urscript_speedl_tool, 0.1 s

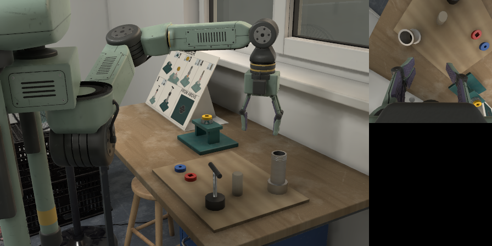R 194 379 1044, 0 100 1, -94 0 34, 72. Base. Camera 540, -1 33 94, 100 3 0

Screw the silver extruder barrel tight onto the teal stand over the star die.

speedl(in_tool([0.151, -0.119, 0.021, -0.02, 0.06, -0.72]), a=5)
rq_move(101)
set_base([0.000, 0.000, 0.00])
